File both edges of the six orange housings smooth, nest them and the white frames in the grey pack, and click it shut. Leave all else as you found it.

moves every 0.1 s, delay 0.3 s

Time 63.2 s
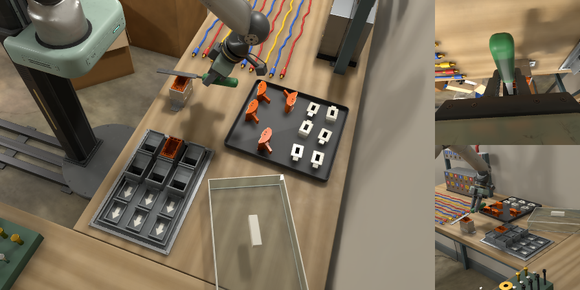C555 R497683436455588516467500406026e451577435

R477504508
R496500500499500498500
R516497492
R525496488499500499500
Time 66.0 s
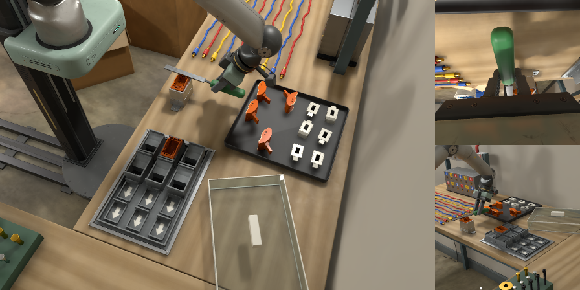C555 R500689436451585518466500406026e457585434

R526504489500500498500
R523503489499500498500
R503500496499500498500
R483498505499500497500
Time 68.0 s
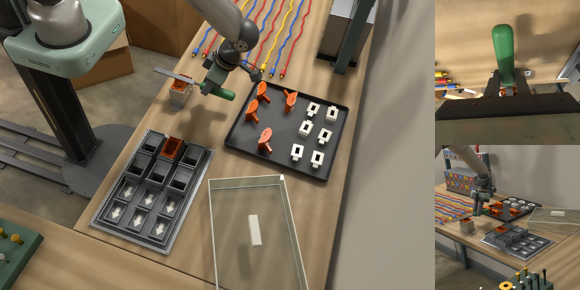C555 R495688430462592514466500406025e449576433

R472500502
R477498507499500498500
R497500502499500498500
R517502494
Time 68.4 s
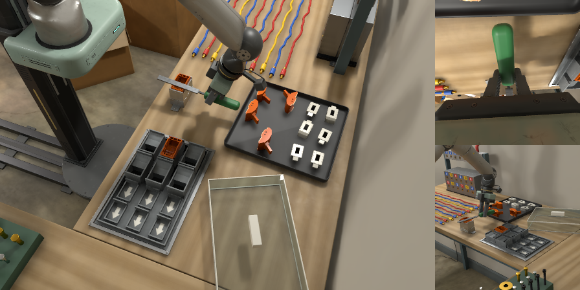C555 R494690424467593512466500406025e446574431

R526504491500500498500e511516493
R524503493499500498500e509513494
R505501500499500497500e500499500
R486499509499500497500e489485505
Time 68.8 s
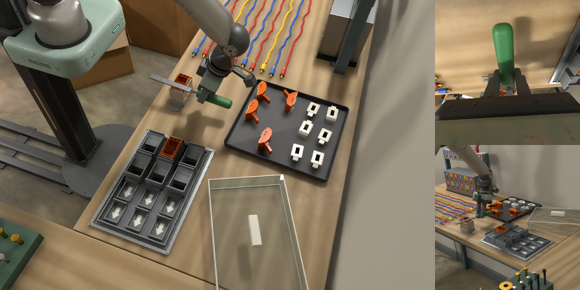C555 R493689424468594511466500406025e446574431

R475498512499500497500
R478498511499500498500
R497500503499500498500
R517501496499500498500
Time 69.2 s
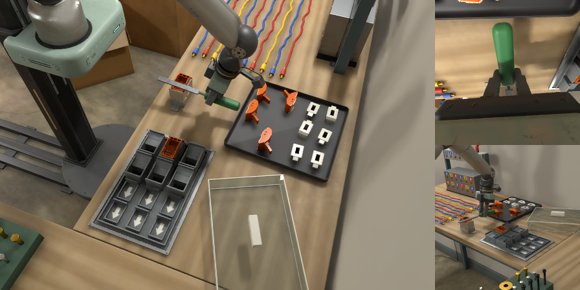C555 R496690424471595511466500406025e446574431

R527502492
R524501494499500498500
R505499500499501497500
R485497508499501497500
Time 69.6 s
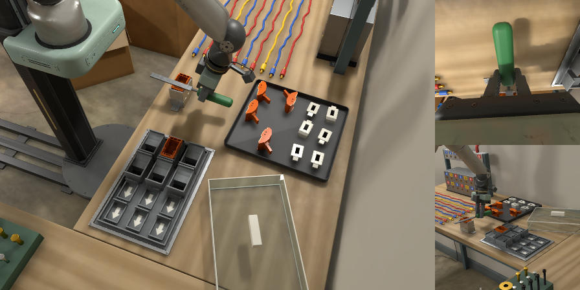C555 R494689426473596509467500406025e444571432

R475497513
R478497512499500498500
R498500505
R516503499500501498500
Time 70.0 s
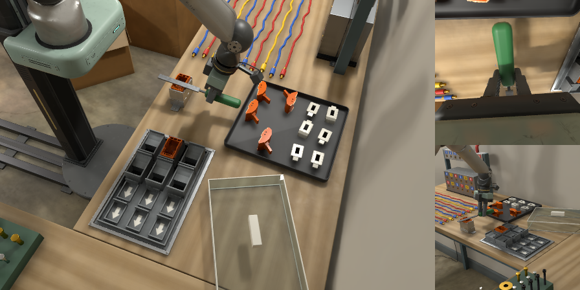C555 R497689426476597508466500406025e445571433

R515503496
R505501497
hold
hold
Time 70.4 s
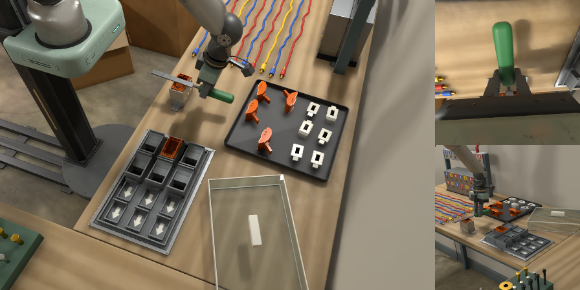C555 R495689428478597508466500406025e443569434

hold
hold
R500491500499499499500
R501482501499497499500
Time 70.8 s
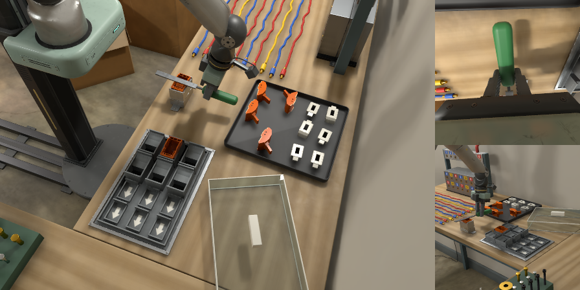C555 R496689428478597508466500406025e444570434

R503482506501487499500
R506488511502476498500e496496501
R508497515502466497500e499500500
R508504518502460497500e503502501
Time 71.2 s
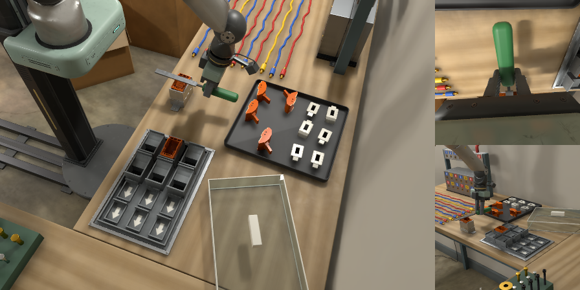C555 R496685428479598507468500405025e442567435

R507509519502457497500e505503501
R505512519501457497500e504502501
R502514518501457497500
R501515516501457497500
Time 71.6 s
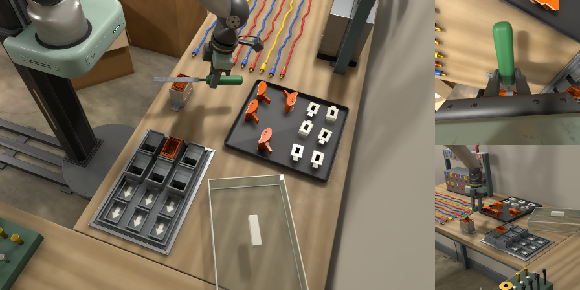C555 R499683434481598500516503401025e441567436

R499516513501457497500
R497518512500460497500
R497519510500467498500
R498519507500475499500
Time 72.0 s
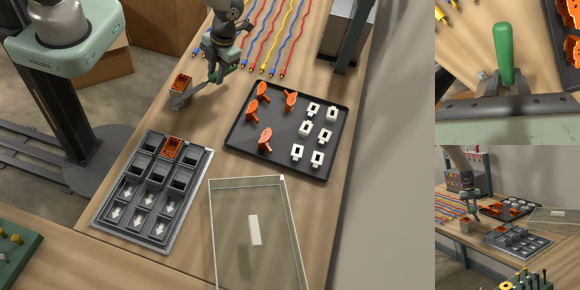C555 R500689442488599491574503433025e443568436

R499518503500486499500
R499516501
R500510500
hold
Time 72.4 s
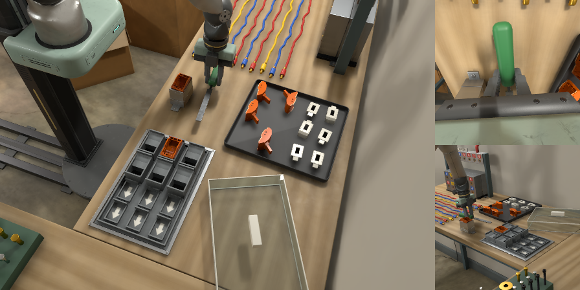C555 R499698446497599488598500479025e445570435

hold
R500500500500500500513
hold
hold
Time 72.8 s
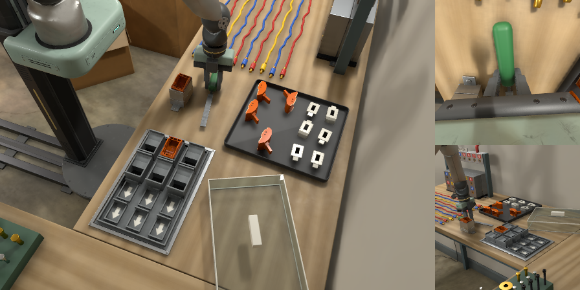C555 R499702446498599488599500483025e448573435

hold
R500498500
R500491500
R499482500
R496471499e480484498
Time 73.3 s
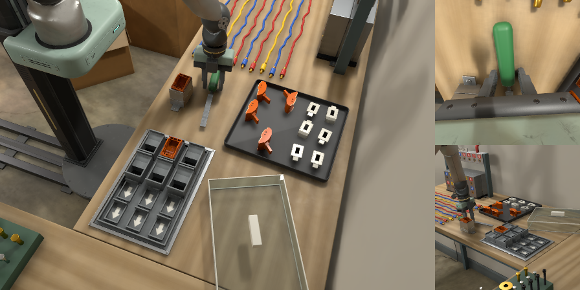C555 R499702446498599488599500483038e448573435

R491464497501502500500
R479463492504505499500
R468467488506507498508
R461479485506509498500
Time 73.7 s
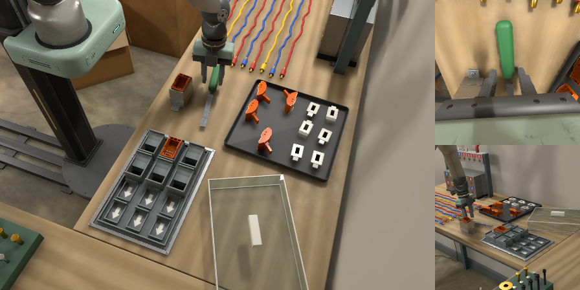C555 R498694446498599488599500483038e443568435

R460493485506509499500
R470503489505506499500
R481507493503504500500
R491510497502502500500
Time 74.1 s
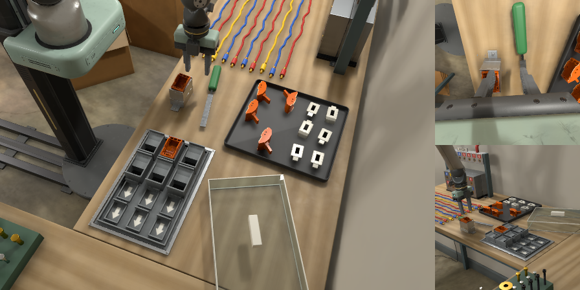C555 R486681441500600495596499473046e424557434

R497513500501501500500
R500513500
R501511500
R500506500
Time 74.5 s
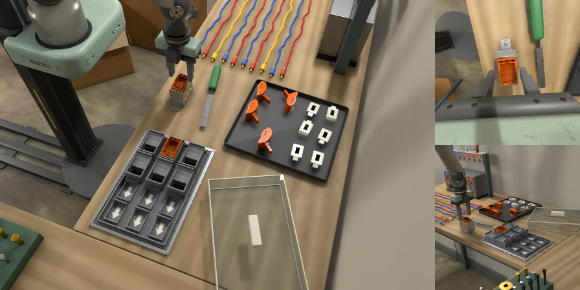C555 R476683438501600500594500466046e418555431

hold
hold
hold
R500500500500500500485
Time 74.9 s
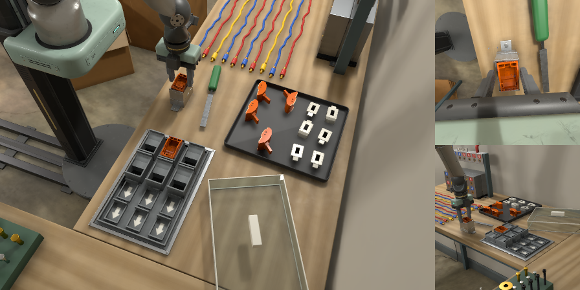C555 R476688438500600500594500466046e421557430

hold
hold
hold
R500499500
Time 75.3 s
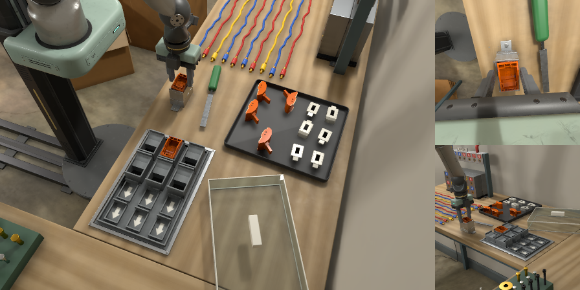C555 R476688438501600500594500466035e421557430

R500492500500500500495
R500482500
R499471498
R498466494500500501500
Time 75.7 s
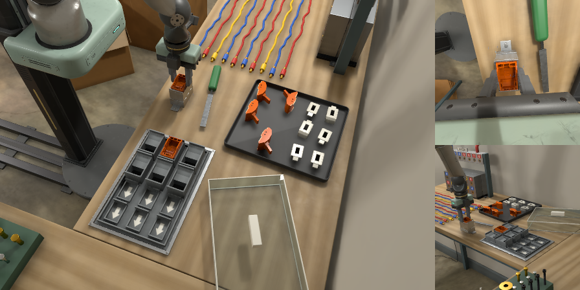C555 R476687438500600500594500466035e421557430

R492474480500500502500
R487487464501500503500
R483498452502500504500e484508478
R480505446502500505500e487512472
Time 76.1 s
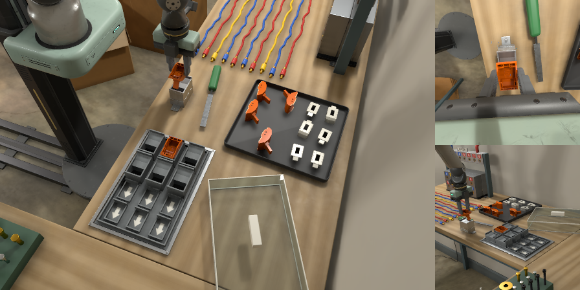C555 R475674434499600500594501466035e411551434

R479509444501500504500e489514472
R480512446501500504500
R482513452501500504500
R485513459500500503500
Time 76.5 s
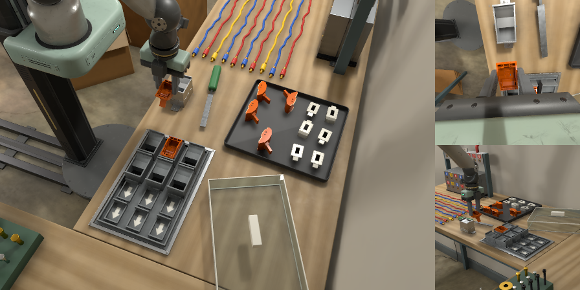C555 R468674414494600503594507466035e406554426

R489511471500500502500
R494507482500500502500
R497503491
hold
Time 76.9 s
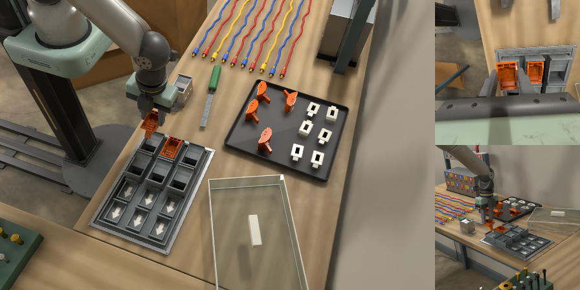C555 R460680393488599505593512466035e403563414

hold
hold
R501510501499500500500
R501519501498501499500
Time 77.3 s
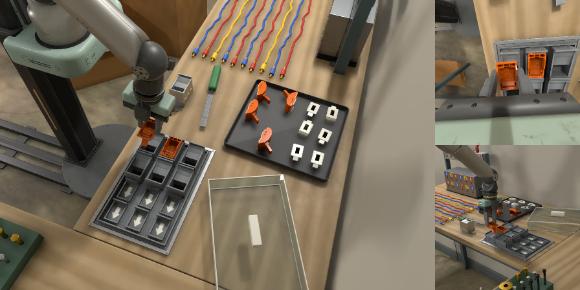C555 R459681390487599504593513466035e403564413

R501522500498501499500
R500519500
R500513500
R500506499
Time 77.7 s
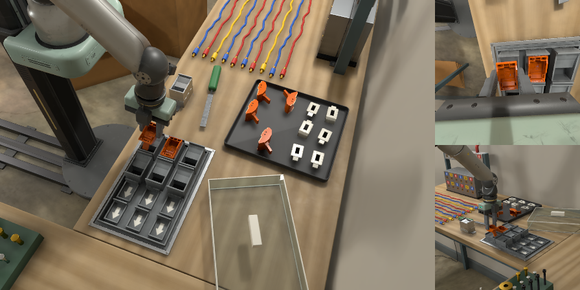C555 R460687390488599503593512465035e405565411

R502502499
R503501498499500498500
R501502499498500494500
R500502500497500491500
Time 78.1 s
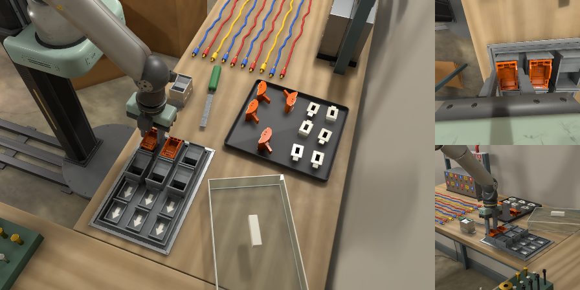C555 R460692390488599502593512465035e407568409

R499503500497500492500
R499503500498500495500
hold
R500501500
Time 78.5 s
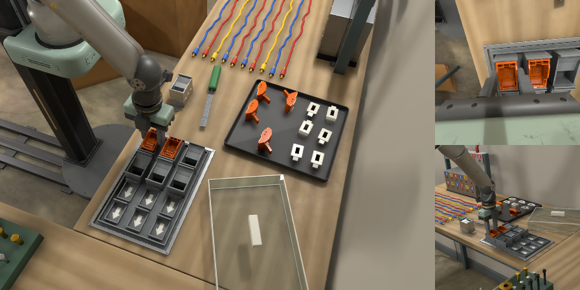C555 R460693390499600498594501465035e404566411

hold
R500500500
hold
hold
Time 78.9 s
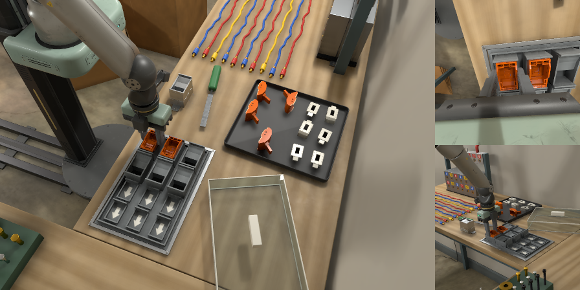C555 R460693390500600498594499465035e404566411

hold
R500500500500500500510
R500500500500500500508
hold
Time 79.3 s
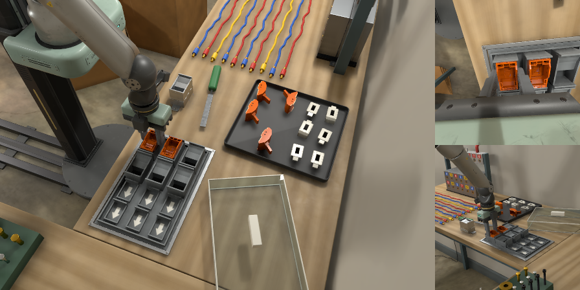C555 R460693390500600498594499465035e404566411

hold
R500499500
R500491500
R502483500500501500500
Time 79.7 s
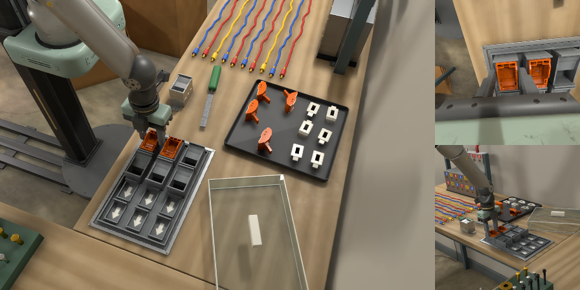C555 R460693390500600498594499465043e404566411

R514480501499510497500e498492509
R529484501498520495526
R544493502498529492500
R555501503499536490500
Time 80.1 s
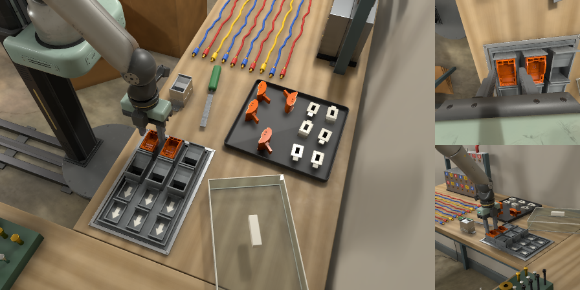C555 R462687390502600497591497459043e402563413

R559504504500540489500
R561504503501541487500
R561503503502541486500
R560504503503541486500
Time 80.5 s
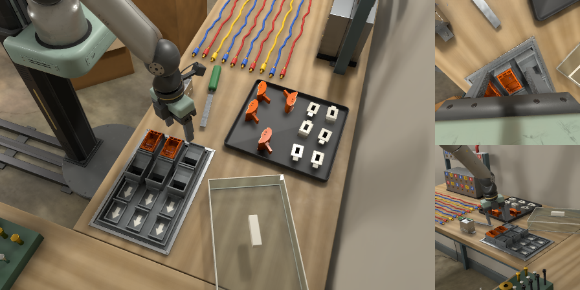C555 R482686391511599493564487424069e412563417

R560504503505540485500
R558503503506538485500
R551503502506533486500
R542502503505527488500
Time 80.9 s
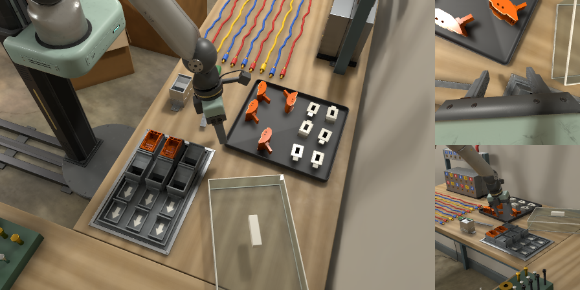C555 R509688393525596485504484401069e431567424

R529501501504520491500
R519501500503513494500
R509501500501506497500
hold
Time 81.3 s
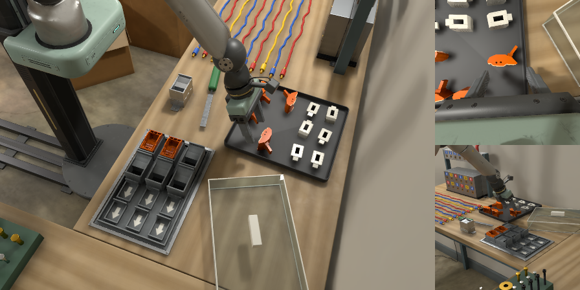C555 R530689395535592480456497410069e447573432

hold
hold
hold
hold
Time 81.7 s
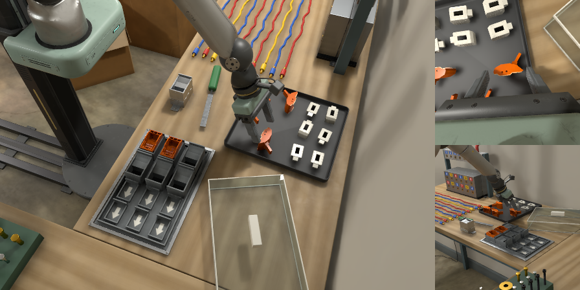C555 R533689395537591478449500414069e450575435

R499509500
R499519499
R500523499
R500520500
R500511501
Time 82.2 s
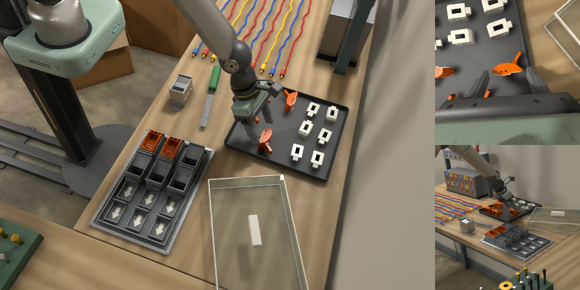C555 R533692395537591478449500414069e451576435

hold
hold
hold
R500500500500500500488
